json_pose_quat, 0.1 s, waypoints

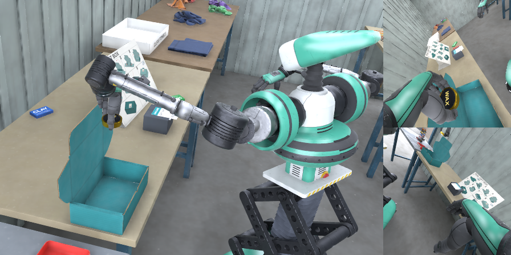R 422 -220 950, 4 17 -98, 26 95 18, 86, tips 15 -4 125, 21 97 126, 4 97 126, -12 98 121, -27 98 106. L 257 645 1128, 4 -4 -100, -81 58 -5, 52, tips 15 -10 124, 21 -76 125, 4 -77 125, -12 -71 122, -27 -90 109. Base. Camera -612 1101 1683, 65 -57 -50, -60 -79 12
{"right": {"position": [0.422, -0.220, 0.950], "rotation": [0.007, 0.130, 0.987, 0.088], "gripper": 0.086, "thumb": [0.015, -0.004, 0.125], "index": [0.021, 0.097, 0.126], "middle": [0.004, 0.097, 0.126], "ring": [-0.012, 0.098, 0.121], "little": [-0.027, 0.098, 0.106]}, "left": {"position": [0.257, 0.645, 1.128], "rotation": [0.010, -0.455, 0.890, -0.025], "gripper": 0.052, "thumb": [0.015, -0.010, 0.124], "index": [0.021, -0.076, 0.125], "middle": [0.004, -0.077, 0.125], "ring": [-0.012, -0.071, 0.122], "little": [-0.027, -0.090, 0.109]}, "base": [0.000, 0.000, 0.000]}

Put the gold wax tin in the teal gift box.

{"right": {"gripper": 0.087, "thumb": [0.015, -0.005, 0.125], "index": [0.021, 0.098, 0.125], "middle": [0.004, 0.097, 0.125], "ring": [-0.012, 0.097, 0.122], "little": [-0.027, 0.099, 0.105]}, "left": {"position": [0.243, 0.650, 1.062], "rotation": [0.011, -0.454, 0.891, -0.028], "gripper": 0.037, "thumb": [0.016, -0.024, 0.123], "index": [0.021, -0.068, 0.124], "middle": [0.005, -0.072, 0.124], "ring": [-0.012, -0.070, 0.122]}}
